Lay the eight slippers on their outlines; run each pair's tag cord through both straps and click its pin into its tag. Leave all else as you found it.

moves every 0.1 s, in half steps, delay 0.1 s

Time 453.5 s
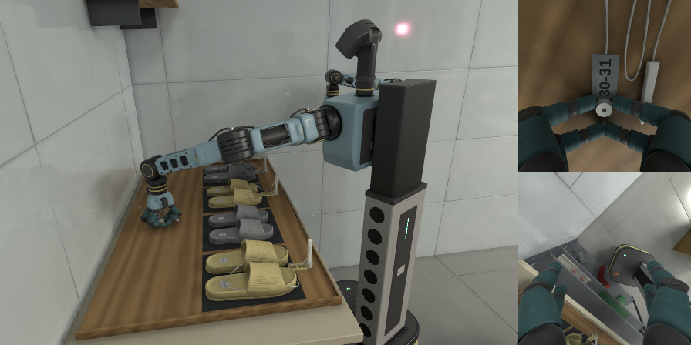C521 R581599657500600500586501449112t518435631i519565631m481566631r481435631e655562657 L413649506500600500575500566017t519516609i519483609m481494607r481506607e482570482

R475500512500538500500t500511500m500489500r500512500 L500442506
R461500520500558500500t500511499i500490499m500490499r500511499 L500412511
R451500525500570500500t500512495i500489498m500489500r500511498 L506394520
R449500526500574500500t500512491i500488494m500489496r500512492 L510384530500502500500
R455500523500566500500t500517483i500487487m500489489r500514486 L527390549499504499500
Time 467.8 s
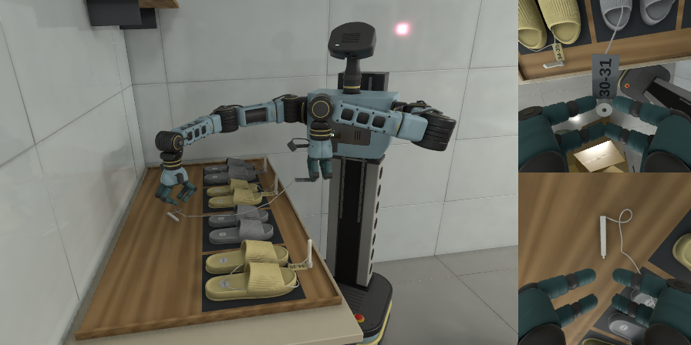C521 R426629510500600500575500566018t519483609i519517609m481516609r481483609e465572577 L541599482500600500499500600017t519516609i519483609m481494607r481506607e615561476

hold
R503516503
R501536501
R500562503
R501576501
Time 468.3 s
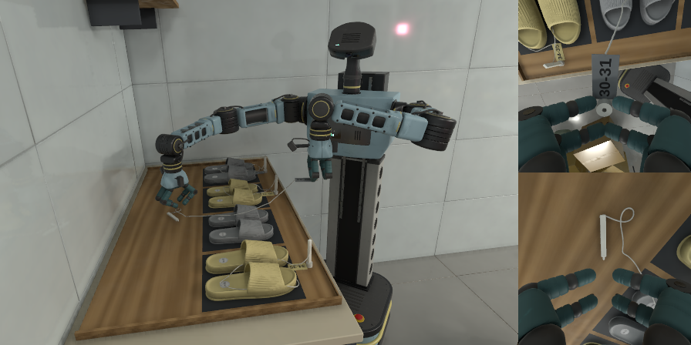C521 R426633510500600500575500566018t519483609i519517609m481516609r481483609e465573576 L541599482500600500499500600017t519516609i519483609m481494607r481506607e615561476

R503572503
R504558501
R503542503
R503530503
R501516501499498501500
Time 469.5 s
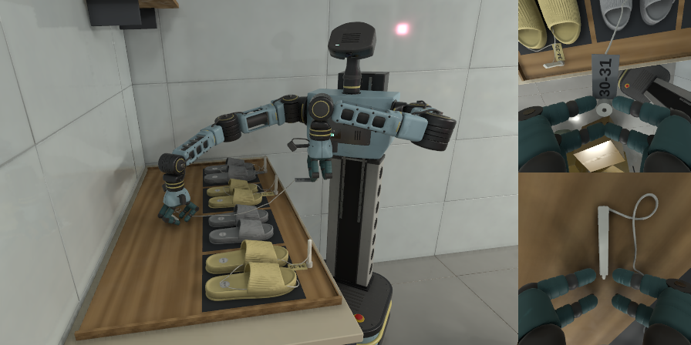C521 R426648510500600500574500567017t519483609i519517609m481516609r481484609e467579574 L541599482500600500499500600017t519516609i519483609m481494607r481506607e615561476

Rt500505500i500495500
Rt500505500i500495500m500495500r500505500
Rt500505500i500495500m500495500r500505500
Rt500505500i500495500m500495500r500505500
Rt500501500i500499500m500495500r500505500
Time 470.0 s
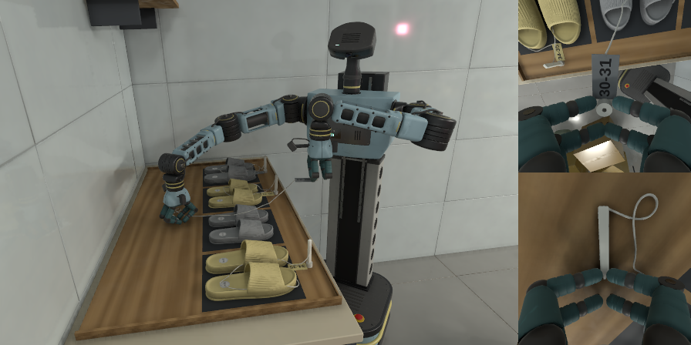C521 R426648510500600500574500567002t519491609i519509609m481509609r481491609e467579574 L541599482500600500499500600017t519516609i519483609m481494607r481506607e615561476

Rt500501499i500499499m500499500r500501500
Rt500502498i500497497m500498498r500502498
Rt500503498i500495497m500497497r500503497
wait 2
R503482503
R504462501
R507430504
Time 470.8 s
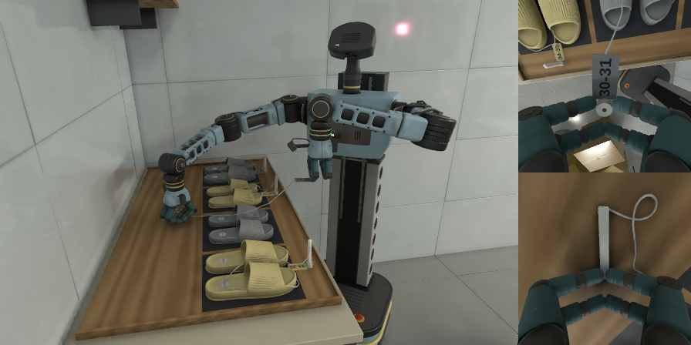C521 R426648510500600500574500567000t519492609i519508609m481506608r481494608e467579574 L541599482500600500499500600017t519516609i519483609m481494607r481506607e615561476

R509404506
R511382508
R513368510 L508498500
R516360510 L528496494500498500500e527488495
R520358511 L555492489500496500500e552478492
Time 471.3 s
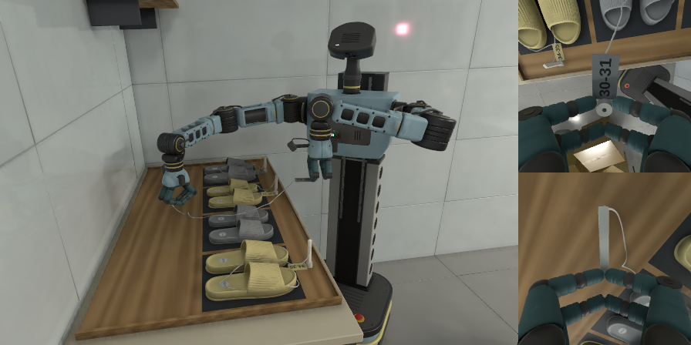C521 R427628511500600500574501567000t519492609i519508609m481506608r481494608e464572579 L541599482500600500499500600017t519516609i519483609m481494607r481506607e615561476

R536362515501496499500 L578488483
R558372520501490499500 L593486482500494500500
R589394526500480500500e492464540 L597486480500494500500
R614418532500474500500 L600486480500494500500
R633442538501468499500 L600486480501494499500
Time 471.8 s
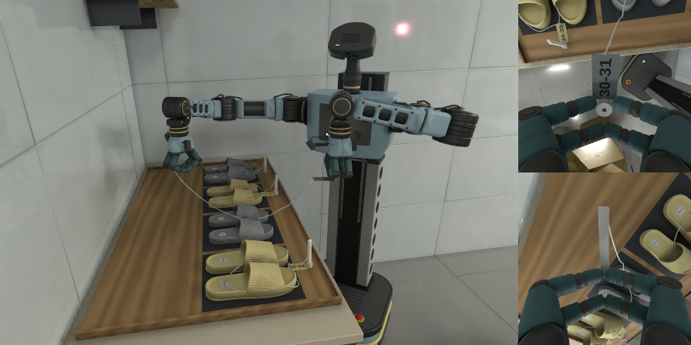C521 R436601514499600499571501570000t519492609i519508609m481506608r481494608e463562585 L555597478500600499496501600017t519516609i519483609m481494607r481506607e630559474

R643460539501466499500 L600486480501494499500
R649470539501466499500 L600486478501494499500
R649474539503466497500 L600486478501494499500
R646476539503466497500 L599486479501494499500
R639478538503466497500 L597486480501492499500
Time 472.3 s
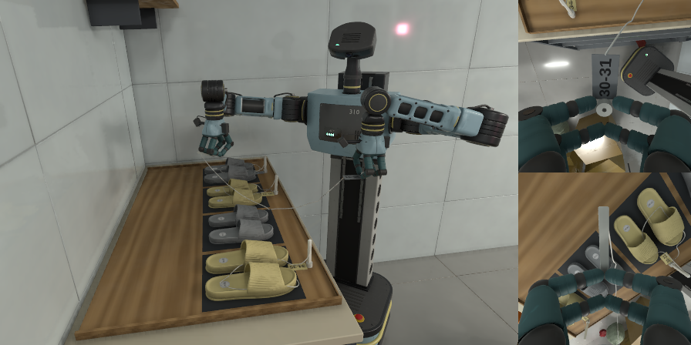C521 R464592521498600499553502585000t519492609i519508609m481506608r481494608e461561595 L576594474499600500491500600017t519516609i519483609m481494607r481506607e650560476

R615482531503472497500 L590486482
R588486524501478496500 L576488485499494499500
R553492515 L551492491
L524496495
R509498503
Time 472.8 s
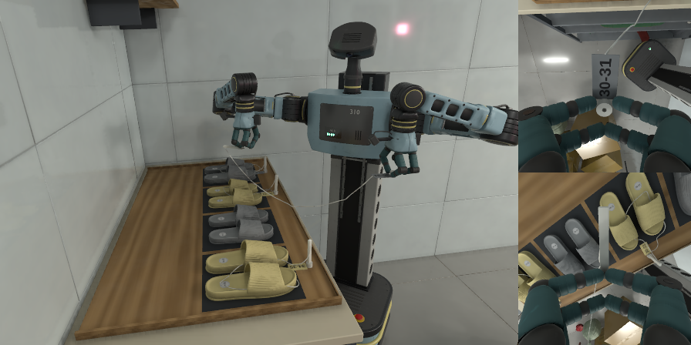C521 R487588527499600500536501593000t519492609i519508609m481506608r481494608e461559595 L593592470499600500487500599017t519516609i519483609m481494607r481506607e665561482

hold
hold
hold
hold
hold
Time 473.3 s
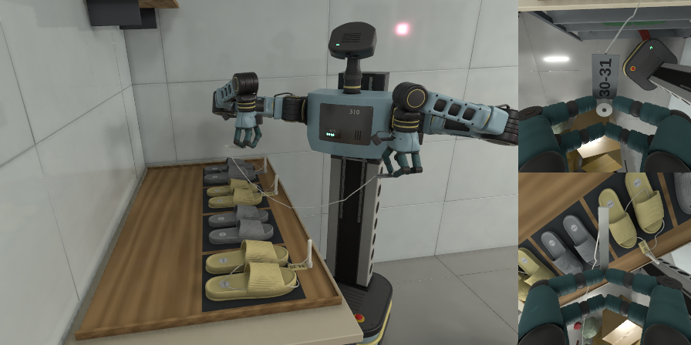C521 R488588527500600500536500593000t519492609i519508609m481506608r481494608e461559594 L594592469500600500487500599017t519516609i519483609m481494607r481506607e665561482

R499500501 L500500503
hold
hold
L500498503
hold
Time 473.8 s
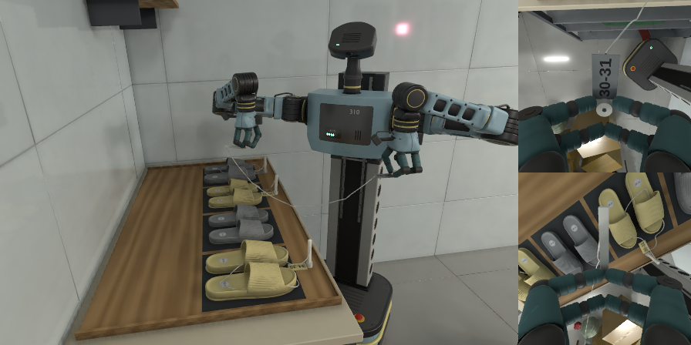C521 R487588527500600500536500593000t519492609i519508609m481506608r481494608e461559594 L594592470500600500487500599017t519516609i519483609m481494607r481506607e665561482

hold
hold
hold
hold
hold
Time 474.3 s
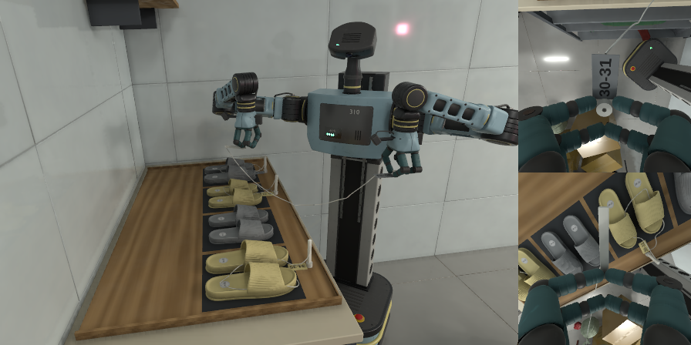C521 R487588527500600500536500593000t519492609i519508609m481506608r481494608e461559594 L594592470500600500487500599017t519516609i519483609m481494607r481506607e665561482

hold
hold
hold
hold
hold
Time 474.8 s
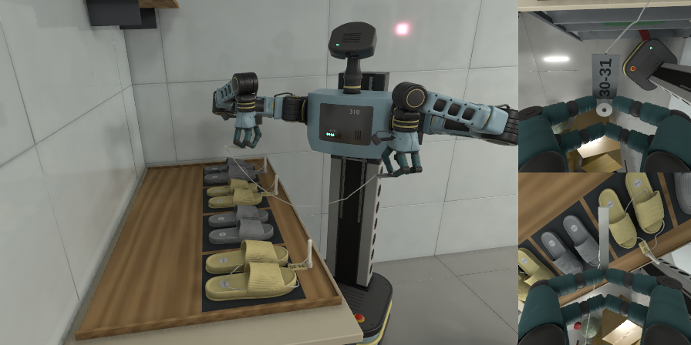C521 R487588527500600500536500593000t519492609i519508609m481506608r481494608e461559594 L594592470500600500487500599017t519516609i519483609m481494607r481506607e665561482

hold
hold
hold
hold
hold
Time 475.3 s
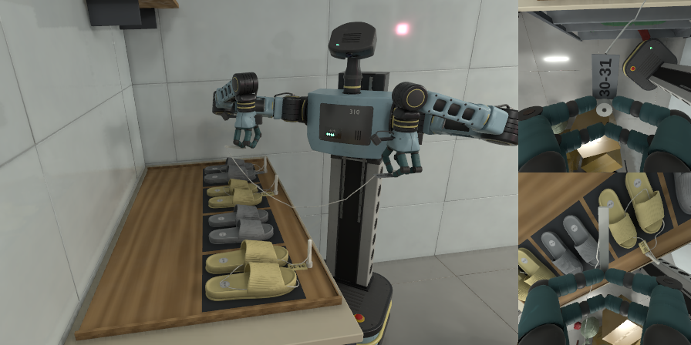C521 R487588527500600500536500593000t519492609i519508609m481506608r481494608e461559594 L594592470500600500487500599017t519516609i519483609m481494607r481506607e665561482

hold
R517504480500494500500 L501526501503496500500
R535506456499486499500e509488448 L503552503504494501500
R558512420499476496500 L504568501506492503500
R578514394500468494500 L506566500506492503500
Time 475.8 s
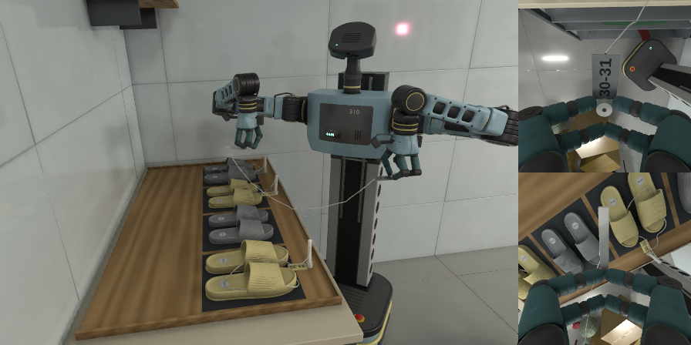C521 R489589525501600500533500594000t519492609i519508609m481506608r481494608e462559591 L593595470500600501485499599017t519516609i519483609m481494607r481506607e666563482

R589518377498464493500 L504546501
R595520372498462493500
R596522370496462493500
R596524370496462493500
R593538373496462493500
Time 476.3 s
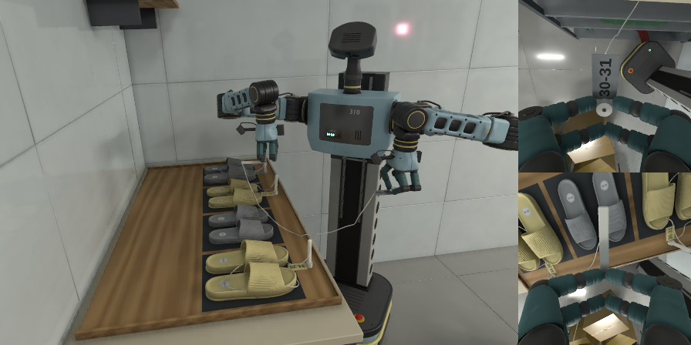C521 R506592500505600501509498600000t519492609i519508609m481506608r481494608e471558565 L594604470499600503482497598017t519516609i519483609m481494607r481506607e668565484

R588556381496464493500 Li500507496
R568592407497472494500
R547620437496480496500
R522636477
R506634508
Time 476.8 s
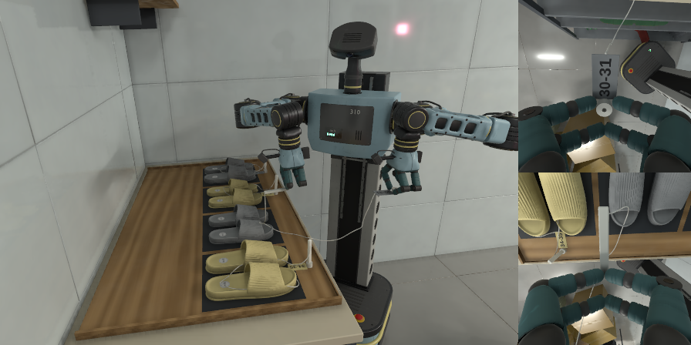C521 R523606477509600503485498599000t519492609i519508609m481506608r481494608e488563546 L594604470499600503482497598017t519516609i519483609m481494607r481506607e668565484

R495618542
R488598564
R488582572
R488572569
R491562558
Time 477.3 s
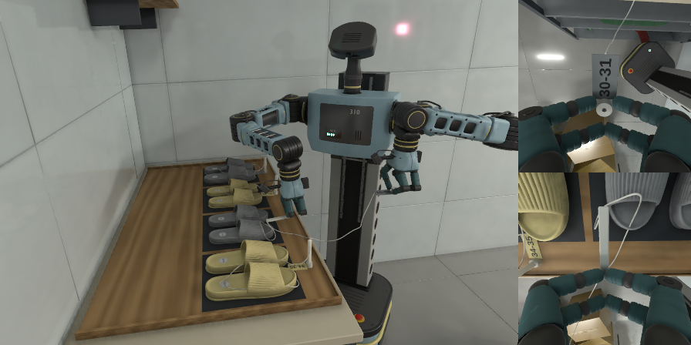C521 R523630484510600501484500599000t519492609i519508609m481506608r481494608e482574551 L594604470499600503482497598017t519516609i519483609m481494607r481506607e668565484

R492552545
R495534528
hold
hold
hold
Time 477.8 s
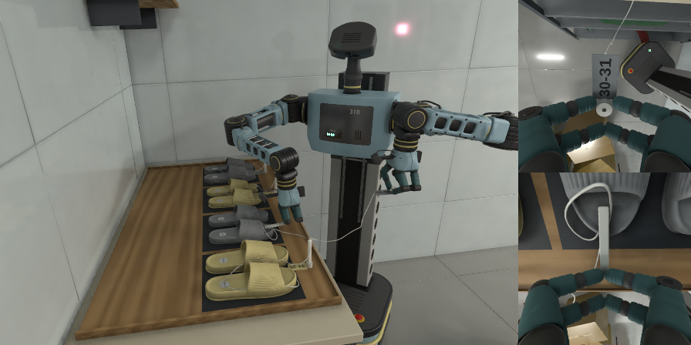C521 R521640492510600501484500599000t519492609i519508609m481506608r481494608e477579557 L594604470499600503482497598017t519516609i519483609m481494607r481506607e668565484

hold
hold
R500498503
L497498503
R497498503
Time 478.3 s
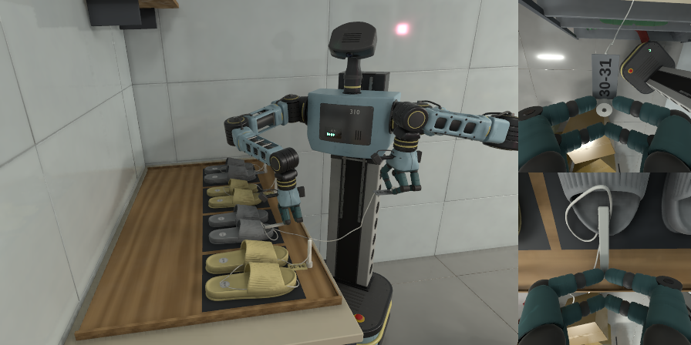C521 R521640492510600501484500599000t519492609i519508609m481506608r481494608e477579557 L594604470499600503482497598017t519516609i519483609m481494607r481506607e668565484

hold
hold
hold
hold
R483500500500500497500
R465502496501502496500
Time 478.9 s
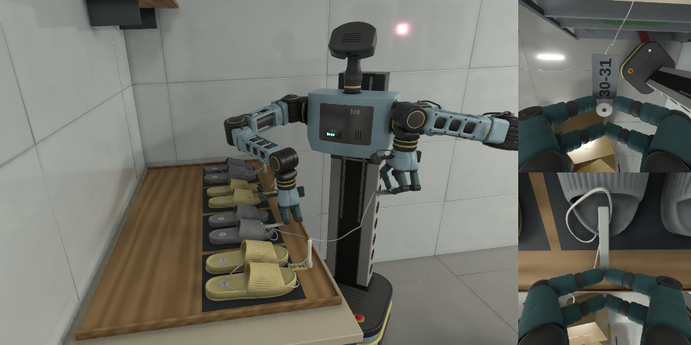C521 R521640492510599501483500599000t519492609i519508609m481506608r481494608e477579557 L594604470499600503482497598017t519516609i519483609m481494607r481506607e668565483

R445502494501506496500
R438504492500508497500
R442506494499510501500
R452508495499510507500
R466510498499508513500
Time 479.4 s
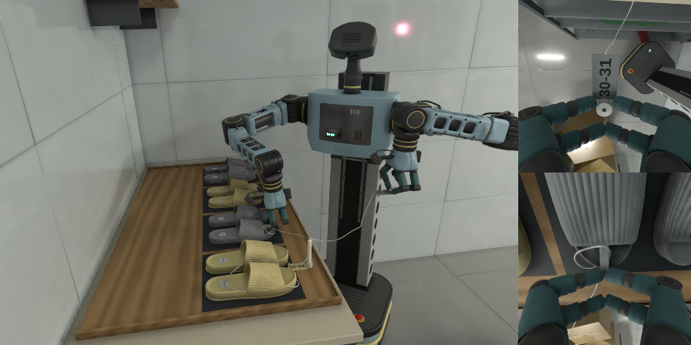C521 R510641491512599501488500599000t519492609i519508609m481506608r481494608e474579560 L594604470499600503482497598017t519516609i519483609m481494607r481506607e668565483

R480512497497506517500
R490510499499504513500
hold
hold
hold
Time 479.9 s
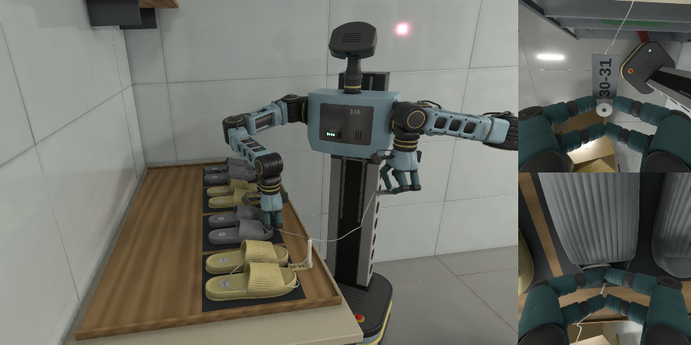C521 R507643490504600500492500600000t519492609i519508609m481506608r481494608e475578560 L594604470499600503482497598017t519516609i519483609m481494607r481506607e668565483

hold
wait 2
R500500503i500496497m500498499r500502499
Rt500500499i500499498m500501500r500499500
Rt500495500i500504500m500506501r500494501
Rt500492500i500507500m500509501r500491501
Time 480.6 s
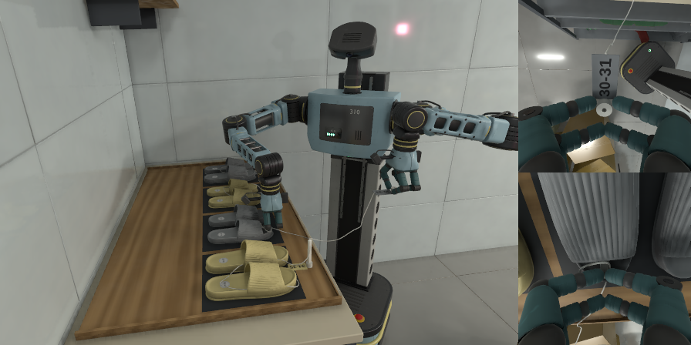C521 R507643490504600500492500600000t519492609i519508609m481507608r481493608e475578560 L594604470499600503482497598017t519516609i519483609m481494607r481506607e668565483

Ri500508501m500508501r500492501
hold
hold
Ri500501500
hold
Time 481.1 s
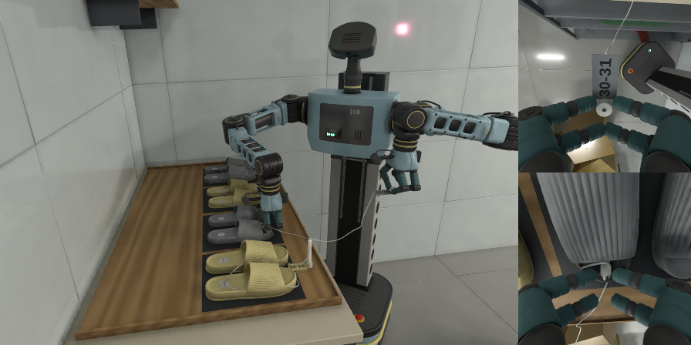C521 R506643490504600500492500600016t519484609i519516609m481516609r481484609e475579560 L594604470499600503482497598017t519516609i519483609m481494607r481506607e668565483

hold
R500472503 L479510510
R499442501 L454522522500500497500
R489402500 L420538536501500496500e426500464
R472382498500498500500 L395548545500500494500
R431390491500496503500 L376556552500500494500
R392416484500494503500 L369560557
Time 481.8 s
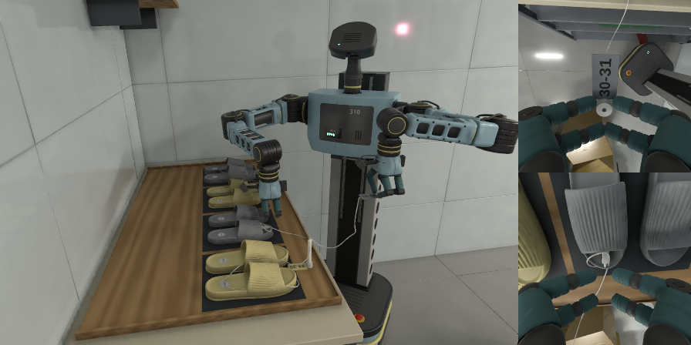C521 R506633490504600500492500600016t519484609i519516609m481516609r481484609e473573561 L585609473501600504482496598017t519516609i519483609m481494607r481506607e658566478

R361446479500492503500 L365562558500500497500
R348468478500492503500 L364562560500500497500
R346480478499492504500 L365562561500500497500
R353484479499492504500 L366562560500500497500
R378488485499494504500 L373560555500500497500
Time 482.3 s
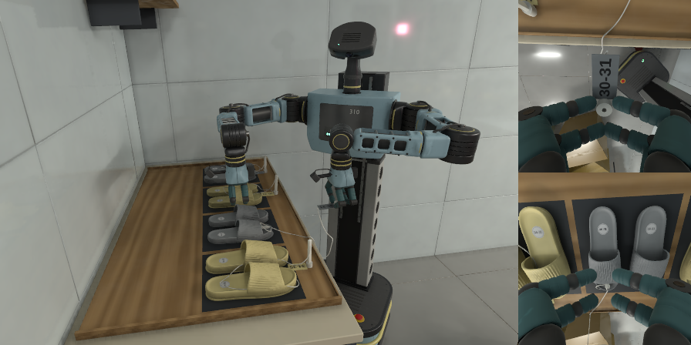C521 R478618485502600500487500599016t519484609i519516609m481516609r481484609e472568562 L555623485506600504481497598017t519516609i519483609m481494607r481506607e628570474

R411492488499494504500 L383558551500500497500
R448494494 L404556535
L425552522
L445548508
L459544499
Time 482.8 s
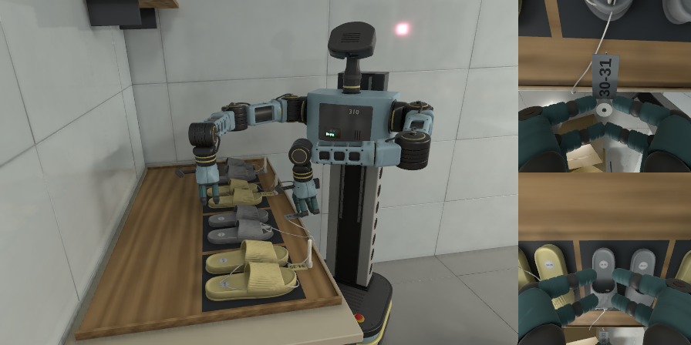C521 R459617482501600500483500599016t519484609i519516609m481516609r481484609e475566558 L532635494509599505481497598017t519516609i519483609m481494607r481506607e603576481

L476530496
hold
hold
hold
hold
